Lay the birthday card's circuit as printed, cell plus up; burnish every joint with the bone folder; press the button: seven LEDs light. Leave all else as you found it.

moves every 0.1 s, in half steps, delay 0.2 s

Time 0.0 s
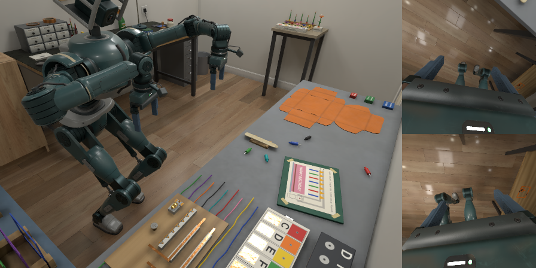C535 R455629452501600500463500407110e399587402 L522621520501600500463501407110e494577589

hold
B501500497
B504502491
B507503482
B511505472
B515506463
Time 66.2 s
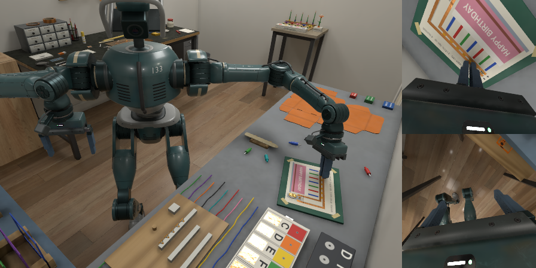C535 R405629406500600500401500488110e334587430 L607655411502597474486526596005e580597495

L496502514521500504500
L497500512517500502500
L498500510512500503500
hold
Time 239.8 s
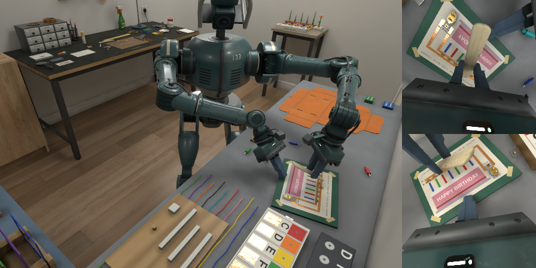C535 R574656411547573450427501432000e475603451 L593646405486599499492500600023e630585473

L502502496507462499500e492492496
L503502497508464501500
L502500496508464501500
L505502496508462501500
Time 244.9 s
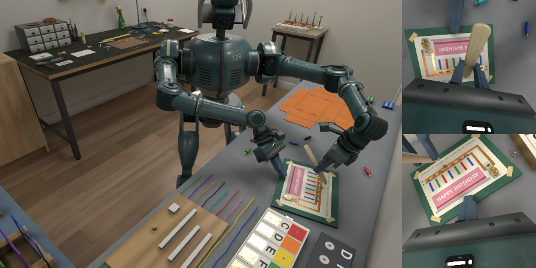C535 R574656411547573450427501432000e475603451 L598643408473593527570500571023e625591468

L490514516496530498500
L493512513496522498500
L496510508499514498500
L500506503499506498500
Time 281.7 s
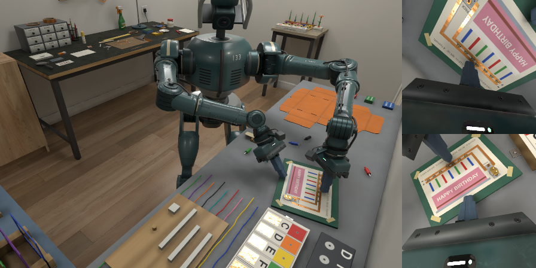C535 R574656411548572450427501432000e475603451 L602656395501598482493518598000e630587473

hold
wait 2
L504504499498492501500e500490503
L504506499498484501500e498490501
L504506499500484500500
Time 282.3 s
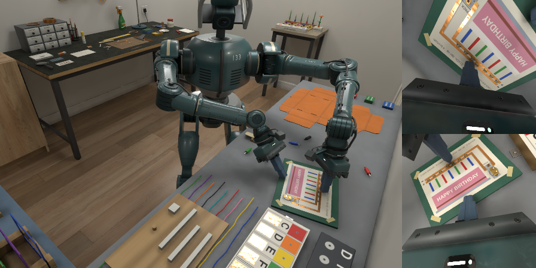C535 R574656411548572450427501432000e475603451 L602656396502598482494518598000e630587473

L502506499500486500500
L503506500
L500506500
L500504500
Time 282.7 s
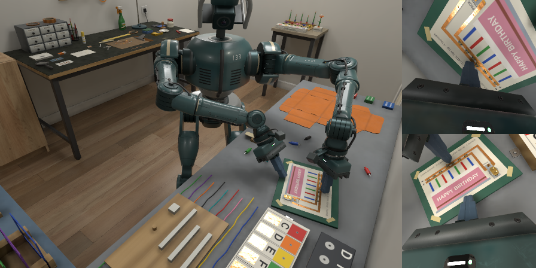C535 R574656411548572450427501432000e475603451 L603657396503598481483519597000e630586473

L498504501
hold
L498504504
hold
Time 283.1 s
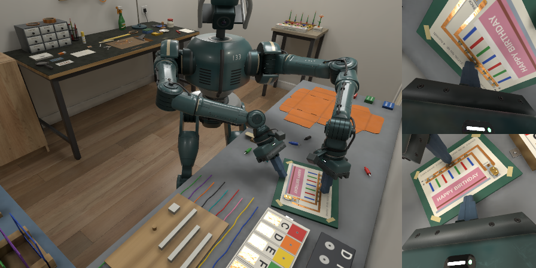C535 R574656411548572450427501432000e475603451 L603657396504598481482519596000e630586473

L498504504
hold
L498504501
L498504501501502502500
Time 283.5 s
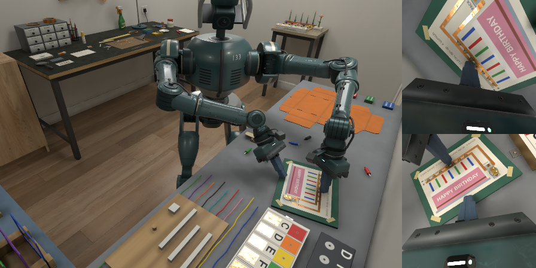C535 R574656411548572450427501432000e475603451 L603657397504598481482519596000e630586473

L500502503501504502500
L500504503500506500500
L498504501500508500500
hold
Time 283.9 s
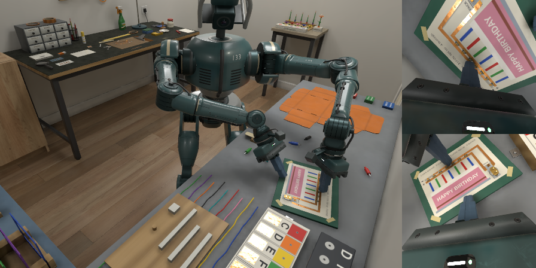C535 R574656411548572450427501432000e475603451 L602657397503598481483519597000e631586473

hold
hold
hold
hold
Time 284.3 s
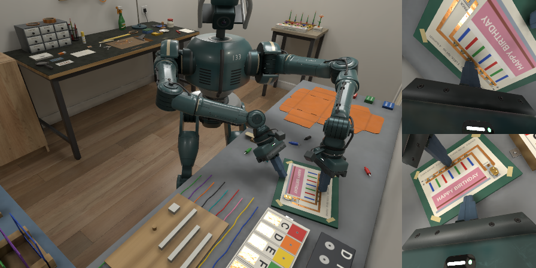C535 R574656411548572450427501432000e475603451 L602657398502598481487519597000e631586474

L500504500500502500500
L498504501500504500500
L498504501500504500500
L500504500500504500500
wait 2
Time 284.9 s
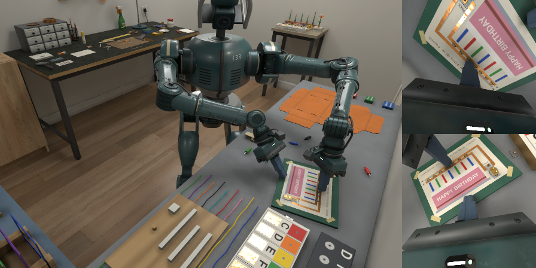C535 R574656411548572450427501432000e475603451 L602657398502598481489519598000e631586474

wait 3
L500502497
L500500497
L500496497
L500494497502500499500
L499494498506500501500
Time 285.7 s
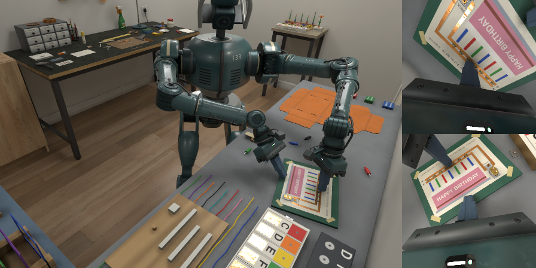C535 R574656411548572450427501432000e475603451 L602657398502598481490519598000e631586474

L497496503511500501500
L496496511520500502500
L493494513522500502500
L493494511520500502500
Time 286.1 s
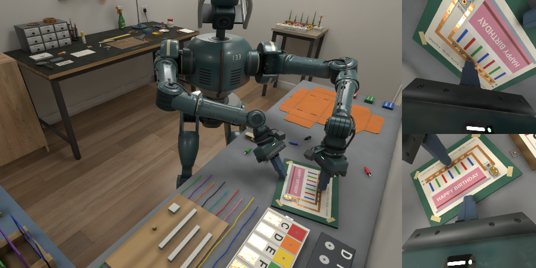C535 R574656411548572450427501432000e475603451 L601656398501599487490513599000e630586473

L496496508514502502500
L498500504508500501500
hold
hold
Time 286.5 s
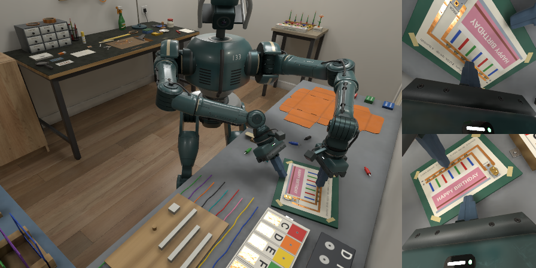C535 R574656411548572450427501432000e475603451 L600654401500600499490501600000e626586470

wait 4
L506508501
L508514504
L508516504
L506512501
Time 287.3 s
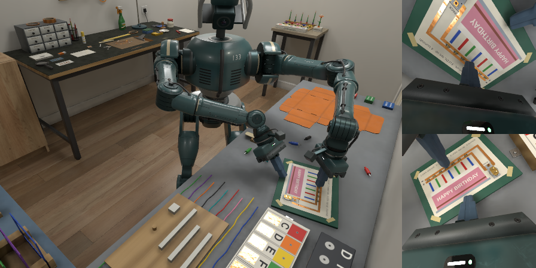C535 R574656411548572450427501432000e475603451 L600655401500600500490500599000e626587469

L503512500
L502512499
hold
hold
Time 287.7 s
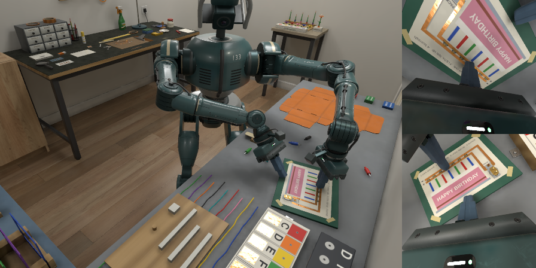C535 R574656411548572450427501432000e475603451 L601657401500600500490500599000e627588470

hold
hold
R498500504 L500492503500502500540
R491484508 L500478510502504499540e505480509
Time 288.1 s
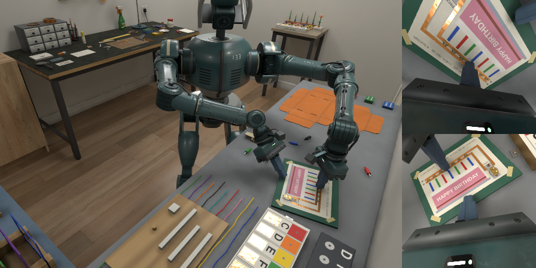C535 R574656411548572450427501432000e475603451 L601657401500600500490500599000e627588470

R470464514504502505500 L499466534500512497540
R447452520505504506500 L495460561499520493535
R424456527508506507500 L494460582500526490500
R409464530510506510500 L490460593500530490500
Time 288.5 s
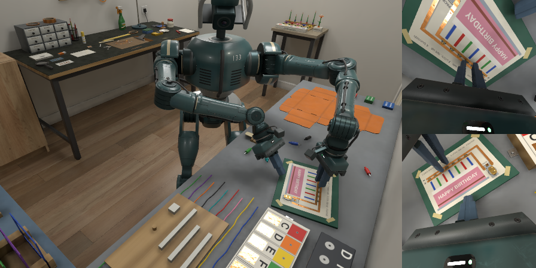C535 R572652412546574451427501432000e473600451 L601654404501600500494500600019e629585472

R400468532512508511500 L482462596500532490500e538472554
R398470533512508511500 L471468595500532490500e526472546
R398470533513508510500 L459478592501532489500
R398472533513508510500 L449486590500532490500
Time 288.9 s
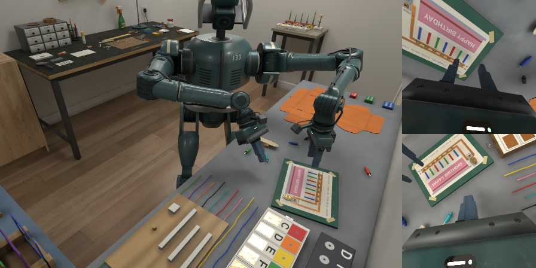C535 R554644418539580454424500435000e457592451 L599645423508600498515501599045e638579484

R398474533513508510500 L439492584497532490500
R397480534513508510500 L433498579497530490500
R395484533513508510500 L428502576498530491500e472474478
R394488534513508510500 L429502575498530491500e465470472
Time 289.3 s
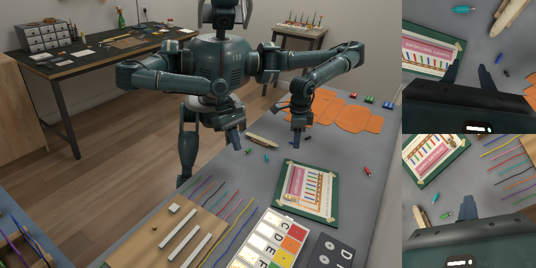C535 R532638426531586459420500440000e440586456 L589642442515599493537501593045e641575488

R395492535513508510500 L437502568497526493500e461472470
R396494537513508510500 L447506558496522495500e462478472
R396494537513508510500 L463514537497514497500
R397494534512506508500 L482520519502508499500
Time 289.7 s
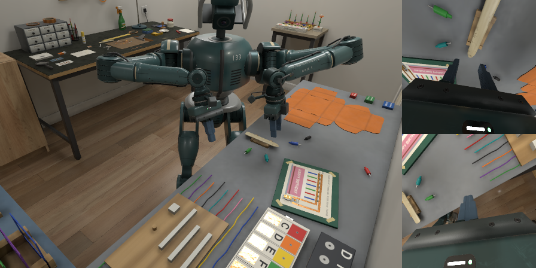C535 R510635433523591465417500445000e423584465 L574642458520597486556500583045e634570483

R397494534513506507500 L493516508
R395494535515508509500e436506574 L498506501
R395492535513508510500 L500500500500500500500
R395492535515508509500
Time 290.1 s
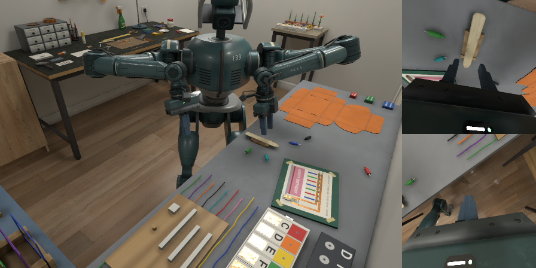C535 R488633441517595473414501449000e407586479 L569645463520597484562500578045e629569479

R395494535515508509500
R397494534513508507500
R395494535513508507500
R397494534513508507500
